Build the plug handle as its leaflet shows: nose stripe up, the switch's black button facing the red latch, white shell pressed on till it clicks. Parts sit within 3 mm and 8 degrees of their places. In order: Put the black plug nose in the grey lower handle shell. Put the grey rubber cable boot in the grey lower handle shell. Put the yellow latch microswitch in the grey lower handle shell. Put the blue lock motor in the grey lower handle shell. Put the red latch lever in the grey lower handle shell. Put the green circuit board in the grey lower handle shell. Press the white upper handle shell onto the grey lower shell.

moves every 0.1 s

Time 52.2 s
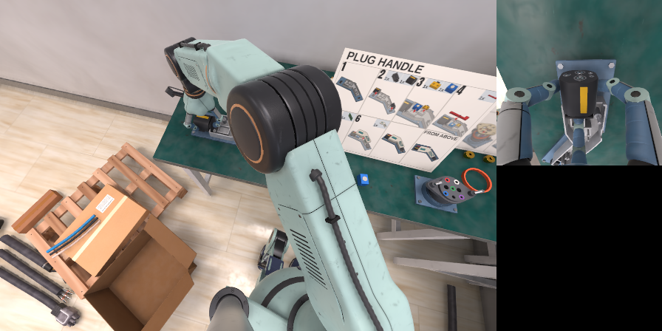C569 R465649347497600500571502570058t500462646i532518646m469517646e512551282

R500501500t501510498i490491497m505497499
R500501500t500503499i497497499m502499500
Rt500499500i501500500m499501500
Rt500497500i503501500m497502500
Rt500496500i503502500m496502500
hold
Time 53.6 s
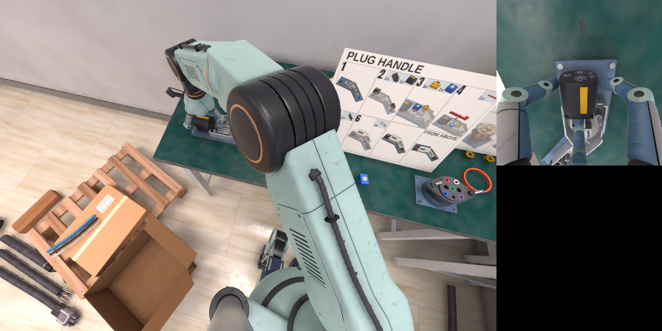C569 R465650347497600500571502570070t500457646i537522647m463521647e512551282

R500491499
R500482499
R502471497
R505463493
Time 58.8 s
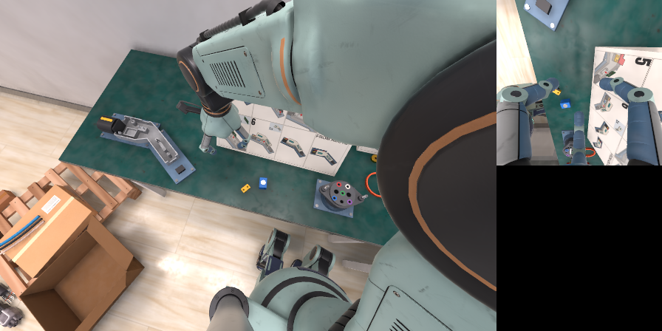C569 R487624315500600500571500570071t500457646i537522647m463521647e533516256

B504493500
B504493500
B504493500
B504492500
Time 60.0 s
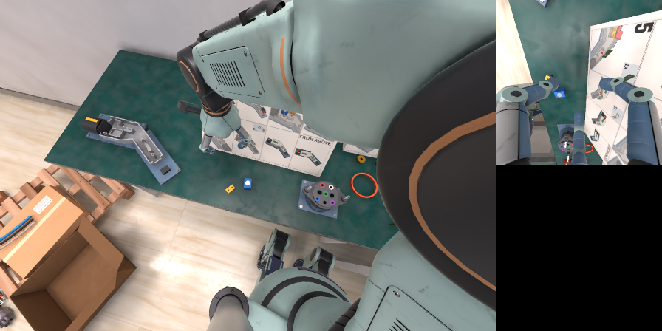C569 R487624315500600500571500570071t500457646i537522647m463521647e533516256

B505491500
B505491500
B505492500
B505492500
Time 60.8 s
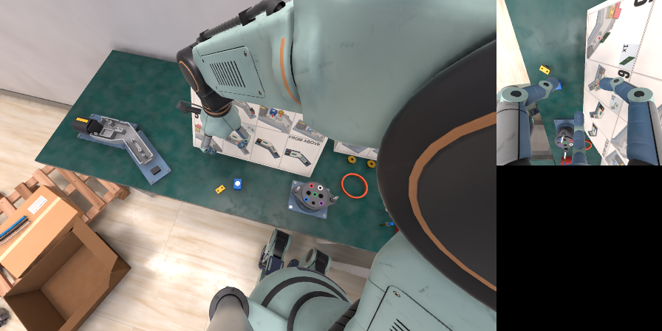C569 R487624315500600500571500570071t500457646i537522647m463521647e533516256

B503495500
B502495500
B502496500
B502497500
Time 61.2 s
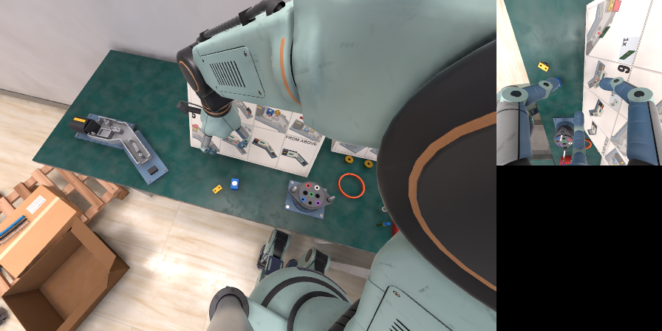C569 R487624315500600500571500570071t500457646i537522647m463521647e533516256

B501498500
B501498500
hold
hold
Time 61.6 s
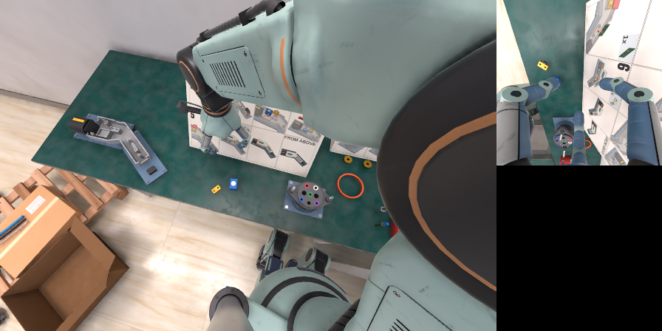C569 R487624315500600500571500570071t500457646i537522647m463521647e533516256

hold
hold
hold
hold
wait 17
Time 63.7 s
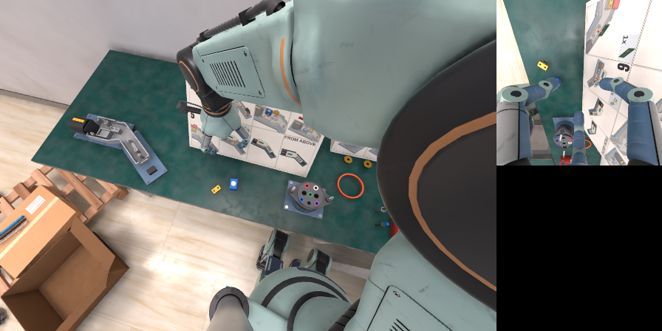C569 R487624315500600500571500570071t500457646i537522647m463521647e533516256

R503492499500498500500t500502500i498498500m503499500
R508484498500496500500t500506499i492495498m508496498
R523481496501494499500t500502500i497498500m503499500
R538483495501492499500t500507499i491495498m509495498
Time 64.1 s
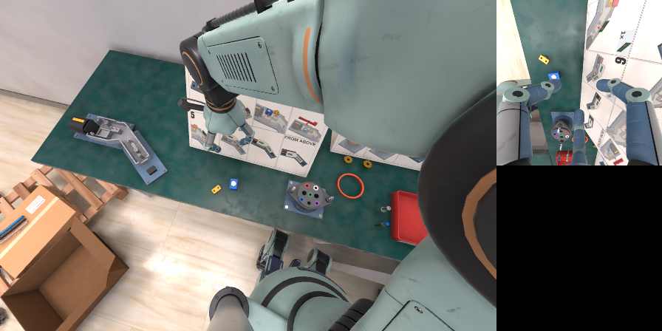C569 R492618314500600501567499574060t500460646i533519646m468519646e537513252

R552490491500492499500t500500501i502501501m498501501
R560497487500493499500
R562500487501492499500
R561502489501492499500
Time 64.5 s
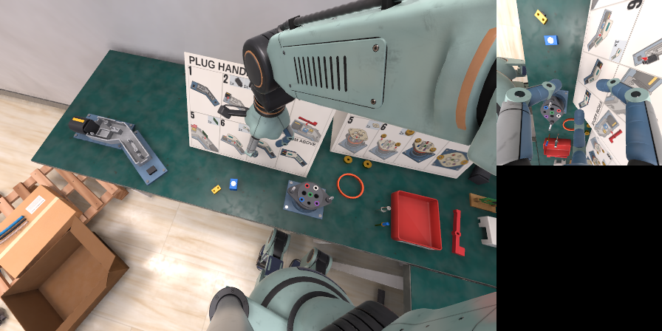C569 R513616310501600502559498581061t500461647i533519646m467519647e549508241

R562501490500492498500
R565500490500492498500
R563499491500492498500
R562500492500491498500
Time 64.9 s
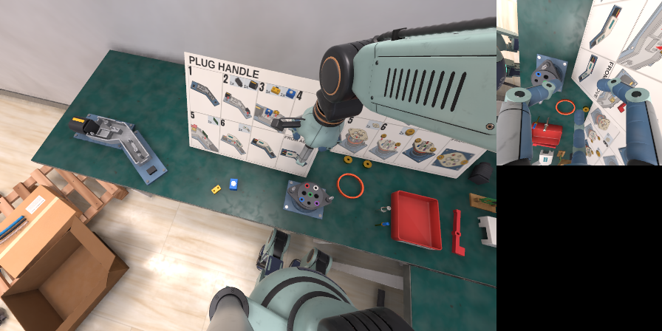C569 R544616305501600503547497588063t500461647i534520647m466520647e555505232

R563500491500491498500
R564500491500492498500
R565499492501492497500
R564499494501491497500
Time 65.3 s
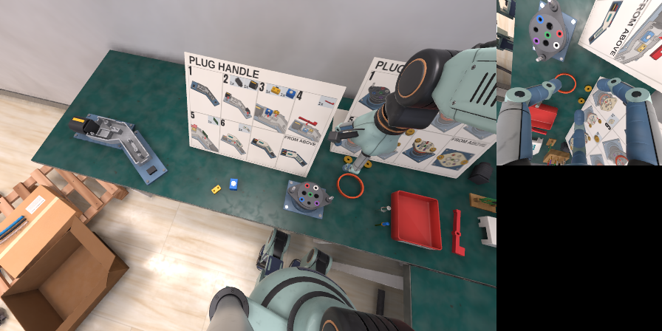C569 R572616301502600505535495594063t500461647i534520647m466520647e557504228

R563499495500491498500
R565500497500492498500
R564500499500492497500
R562500499500492497500
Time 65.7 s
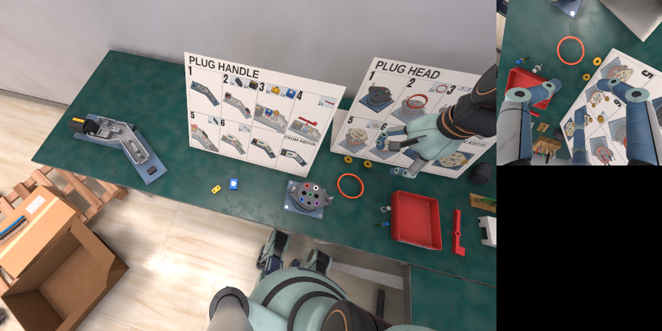C569 R596615300503600506524494597063t500461647i534520647m466520647e561506232

R564500501500492497500
R568500502500492498500
R567500501500492498500
R565500500501492498500
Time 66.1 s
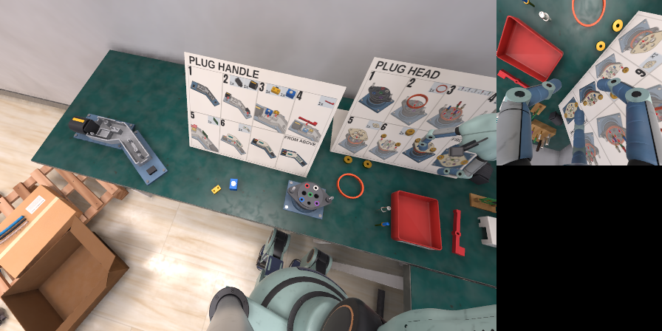C569 R627615300504600506510493599063t500461647i534520647m466520647e572511240

R565500502501491497500
R564501506500491497500
R565503508500492498500
R563505508500492498500
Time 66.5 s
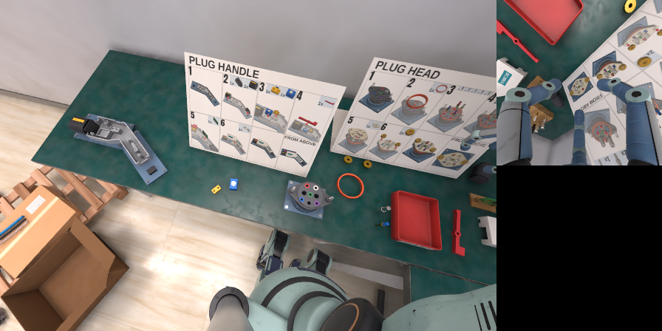C569 R652615301505600507498493600063t500461647i534520647m466520647e588520248

R565504507501492497500
R565503507501492497500
R563509505501491498500
R559519504501490498500
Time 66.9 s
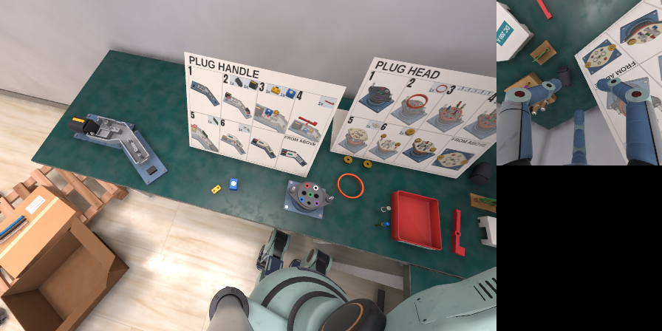C569 R679616304506599509485492599063t500461647i534520647m466520647e607537253

R548533503500490497500
R534545503500490497500
R520549502501491497500
R510547500501493498500
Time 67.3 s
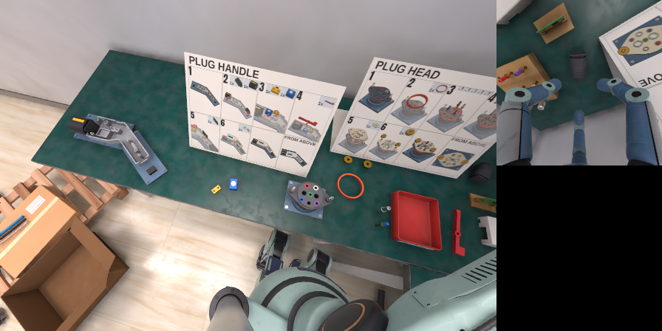C569 R698634305507599510469493595063t500461647i534520647m466520647e619557256

R504535500501495498500
R501523501
R500510501500499499500
hold
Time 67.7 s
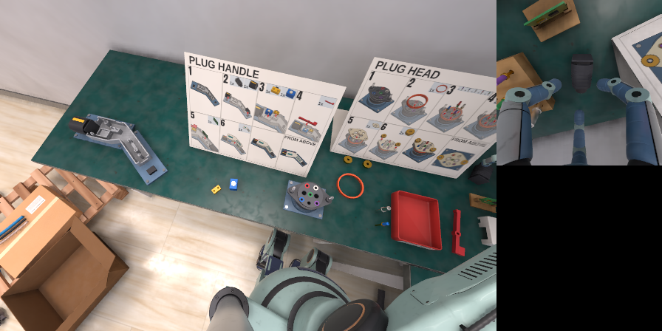C569 R700644305509599511464493593063t500461647i534520647m466520647e621561256

R500501500
hold
hold
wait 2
R497506500499501502500
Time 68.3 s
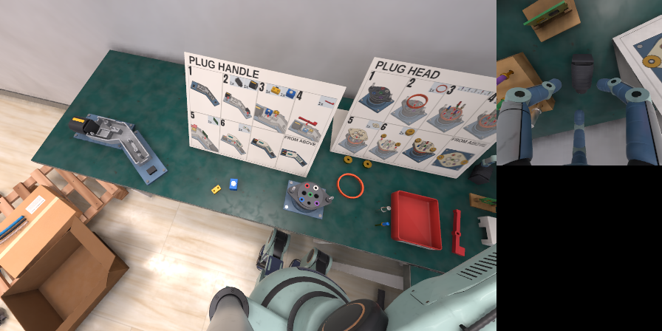C569 R700644305509599511464493593063t500461647i534520647m466520647e621560256

R495513501498502503500
R497518501498501502500
R499520501
R500519501
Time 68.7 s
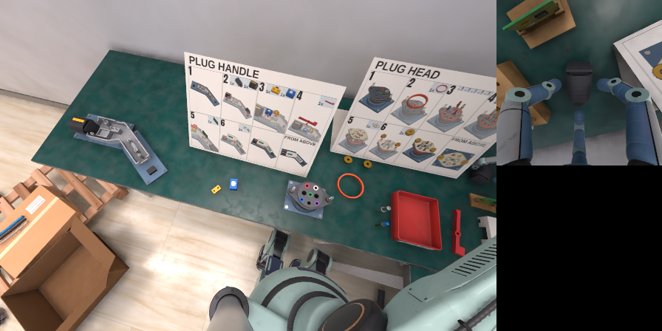C569 R698653305506599508466494594063t500461647i534520647m466520647e622565258

R501515501
R501508501
hold
hold
Rt500506500i495497500m505497500
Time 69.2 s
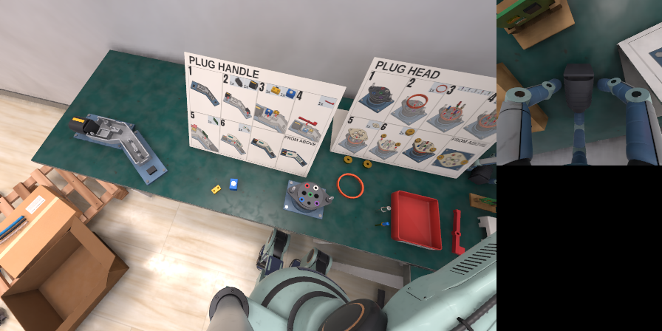C569 R698656306506599508466494594063t500461647i534520647m466520647e623568258

Rt500502500i498499500m502499500
Rt500506498i492496498m508495498
Rt500506500i496498500m504497500
Rt500505500i496498500m504498500
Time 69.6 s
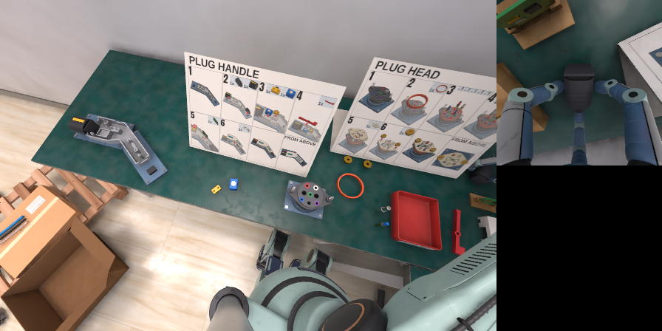C569 R699656306506599508466494594050t500467646i528516646m472516646e623568258

Rt500503501i497498501m498501501
Rt500503500i497498500m498501500
Rt500504499i496497499m506497499
Rt500509497i490494496m513492496
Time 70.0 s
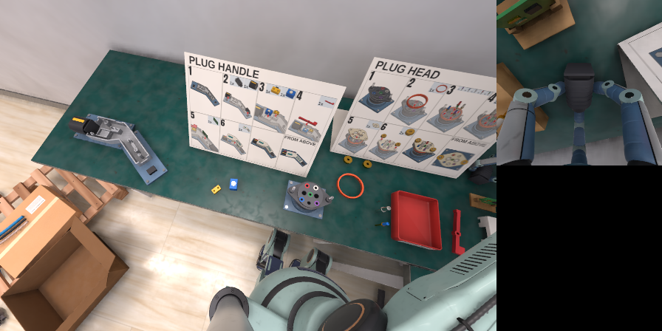C569 R699656305506599508466494594046t500470647i526515646m471517646e623568258

Rt500513495i485491493m518490493
Rm515491494
hold
hold
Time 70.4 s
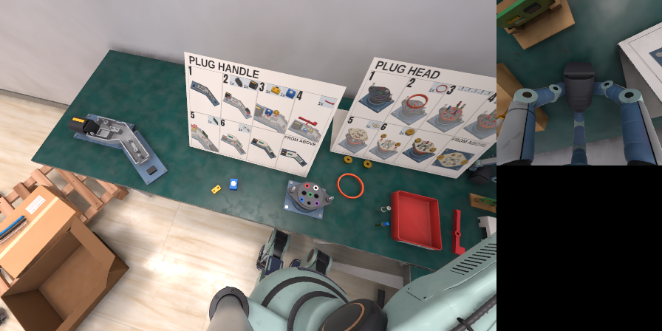C569 R698656306506599508466494594042t500472646i525514645m474515646e623568258

R499491498
R497480496
R491467492
R485457489
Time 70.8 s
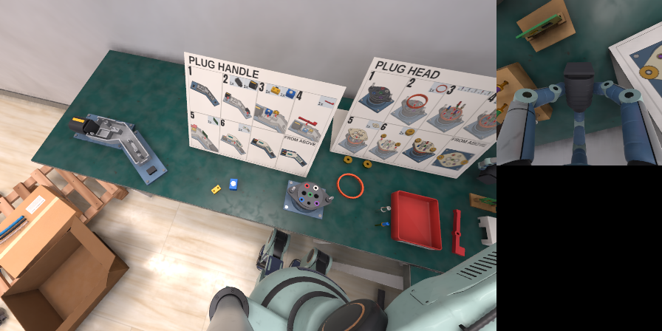C569 R696645303506599509466494594042t500472646i525514645m474515646e620560257

R481451488
R480453489
R484463491
R490477494
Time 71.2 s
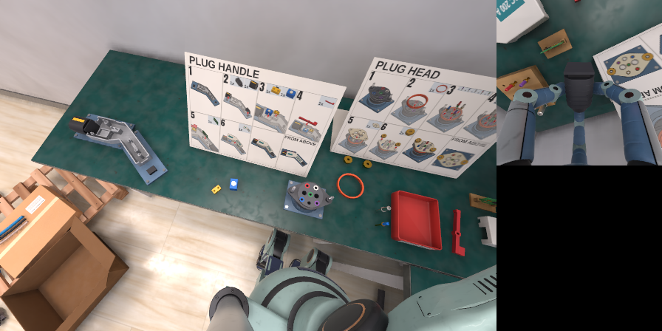C569 R689627299507599509466494594042t500472646i525514645m474515646e612542253

R496489498
hold
hold
hold
hold
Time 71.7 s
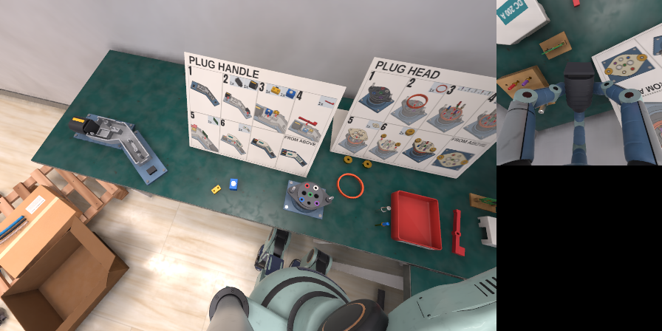C569 R688626298506599508466494594042t500472646i525514645m474515646e611541252

B499503500
B497507500
Ri487491495 B494512500
B492517500
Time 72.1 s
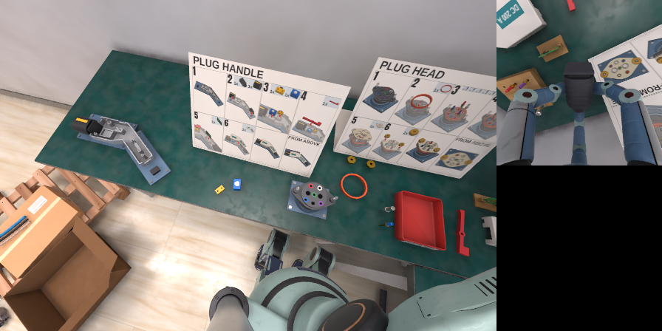C569 R688626298506599508466494594042t500472646i525514646m475515646e612541252

B490522500
B488526500
B486529499
B485532499
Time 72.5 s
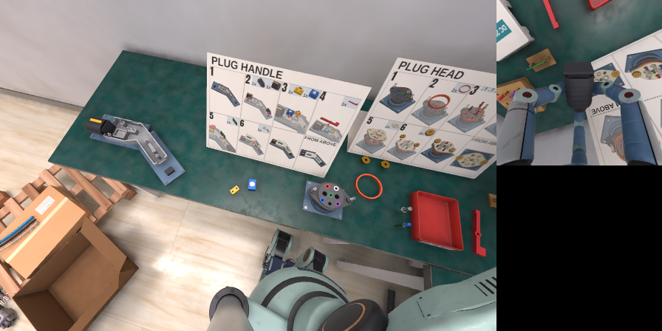C569 R688626298506599508466494594042t500472646i525514646m475515646e613541252

B484534500
B483536500
B483536500
B483536499
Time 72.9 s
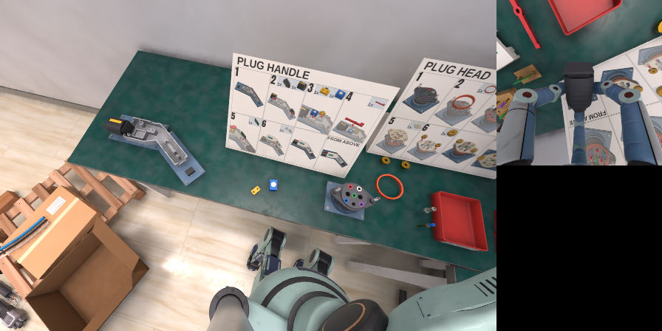C569 R688626298506599508466494594042t500472646i525514646m475515646e611541252

B483536499
B483535500
B485532500
B486529500
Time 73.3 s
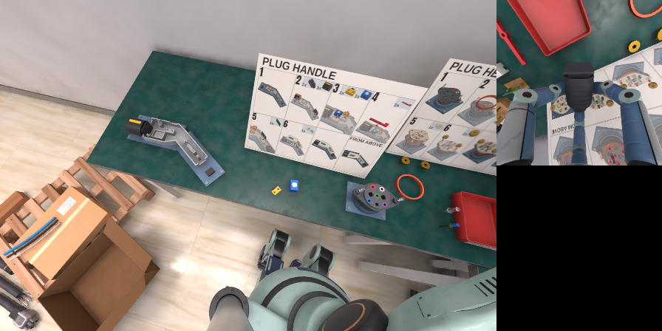C569 R688626298506599508466494594042t500472646i525514646m475515646e613541252

B488526500
B489523500
B491518499
Rt501511496i487491494m513491495 B494513500
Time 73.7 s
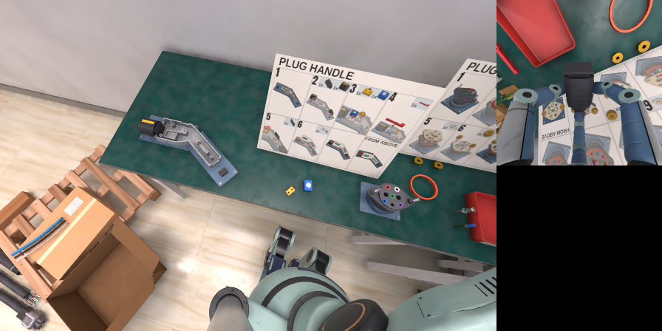C569 R688626298506599508466494594042t500472646i525514646m475515646e612541252

B497508500
hold
hold
hold
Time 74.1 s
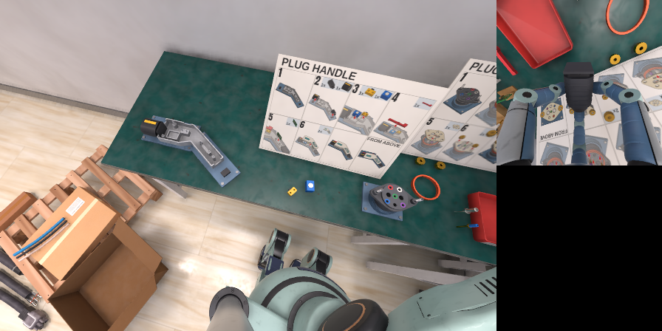C569 R688626298506599508466494594041t500471646i525513646m475515646e611541252

hold
hold
R494493500499504501500
R486488500499509501500
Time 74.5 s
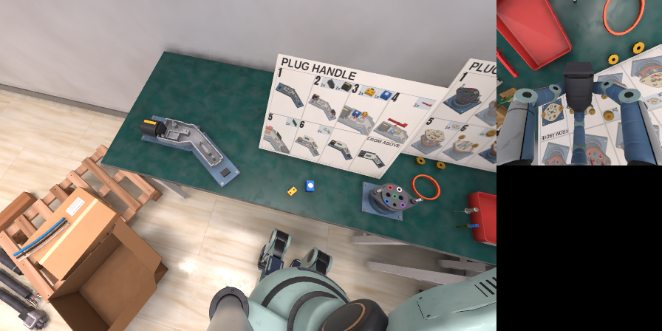C569 R687625298506600508468495595041t500471646i525513646m475515646e610540252

R469487501499511502500
R453490503499511502500t501512496i486491494m512491495
R441494503498512502500
R435497503498512502500
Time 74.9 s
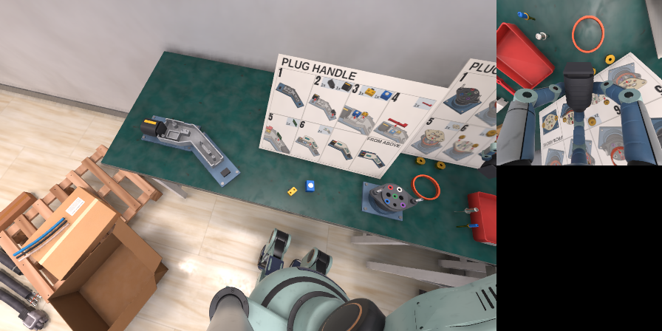C569 R669621299505600505485495599041t500471646i525513646m475514646e598528251

R432498502498513502500
R432497501498513503500
R432497501498514503500
R434497501497514503500
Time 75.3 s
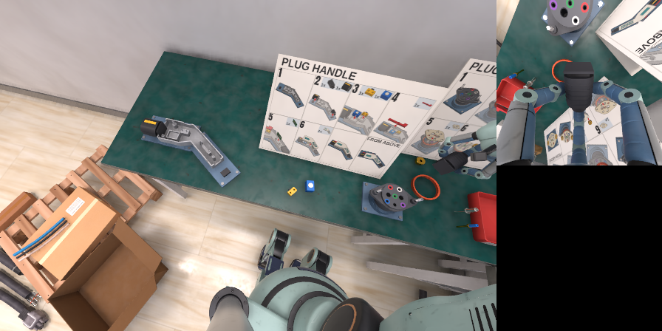C569 R639620300504600502505498600041t500471646i525513646m474514646e580516246

R436498500497514503500
R437499499498515502500
R437501500498515502500
R435503502497514502500
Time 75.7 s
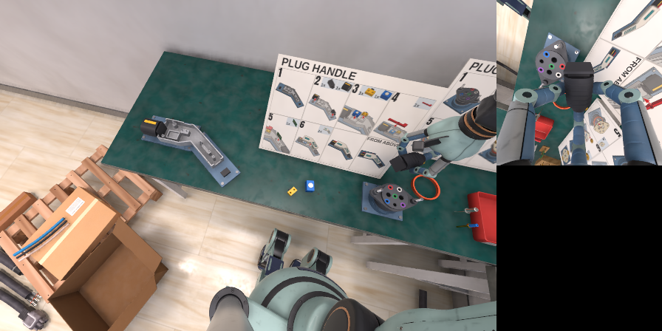C569 R608620299502600498529502596041t500471646i525513646m474514646e568510241

R434503504497514502500
R432502503497514502500t501512496m511492496
R432501502498514502500
R432501501498514502500
